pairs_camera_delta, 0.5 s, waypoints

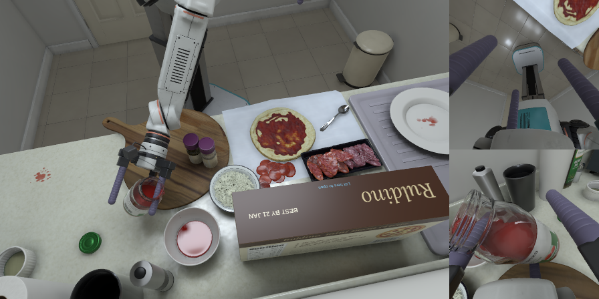R -220 139 668, -25 95 -20, -83 -32 -45, 99. L 244 -455 755, 7 50 86, -57 73 -38, 116. Camera 777, -7 -51 -86

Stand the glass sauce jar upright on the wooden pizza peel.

R: position x=-57 y=-88 z=+65 rotation rx=-8.2 ry=+32.5 rz=+9.5 grip=-9 | L: position x=-1 y=-1 z=+0 rotation rx=-0.1 ry=+0.0 rz=+0.0
